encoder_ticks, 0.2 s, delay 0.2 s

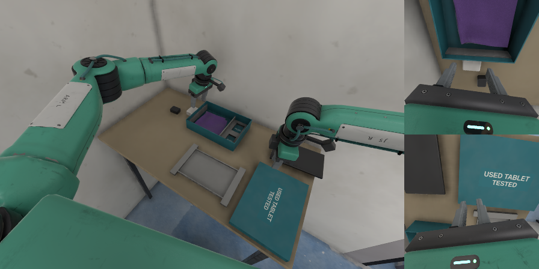R joints 94 36 -102 114 -92 79 -13, 505 -120 912, 0 0 -100, -100 -1 0, 21. L joints 89 26 -99 64 81 -83 -75, 764 238 896, 9 18 -98, -91 42 -1, 64. Torso joints 612. Base. Head 17 48. Camera 132 23 1401, 64 20 -74, 29 -96 0
3114,2463,884,3349,1005,2951,1903,21,3058,2343,920,2774,2974,1103,1190,64,612,0,0,2048,2243,2593

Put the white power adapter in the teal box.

3114,2463,884,3350,1005,2952,1903,21,3023,2362,984,2657,3067,1099,1114,76,612,0,0,2048,2243,2593
